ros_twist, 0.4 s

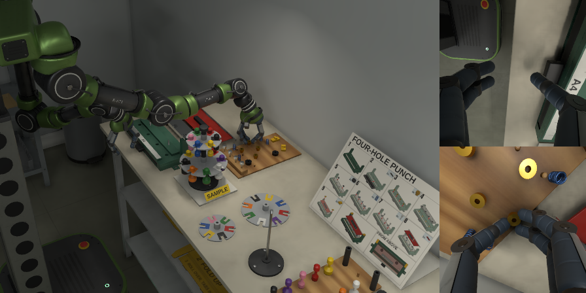R 786 -218 829, 0 0 -100, -71 71 0, 8, tips 0 -12 145, 12 15 147, -12 10 145. L 331 -21 836, 0 0 -100, 100 -1 0, 49, tips 0 33 145, 12 -32 146, -12 -33 146. Base. Camera -268 -1595 2038, 45 68 -58, 84 -54 2

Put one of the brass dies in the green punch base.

right_twist: {linear: {x: 0.001, y: 0.002, z: 0.049}, angular: {x: 0.00, y: 0.00, z: 0.00}}
right_gripper: {position: 0.000}
right_thumb: {thumb_x: 0.000, thumb_y: 0.000, thumb_z: 0.000}
right_index: {index_x: 0.000, index_y: 0.000, index_z: 0.000}
right_middle: {middle_x: 0.000, middle_y: 0.000, middle_z: 0.000}
left_twist: {linear: {x: 0.000, y: 0.000, z: 0.003}, angular: {x: 0.00, y: 0.00, z: 0.00}}
left_gripper: {position: 0.049}
left_thumb: {thumb_x: 0.000, thumb_y: 0.000, thumb_z: 0.000}
left_index: {index_x: 0.000, index_y: 0.000, index_z: 0.000}
left_middle: {middle_x: 0.000, middle_y: 0.000, middle_z: 0.000}
cmd_vel: {linear: {x: 0.000, y: 0.000}, angular: {z: 0.000}}
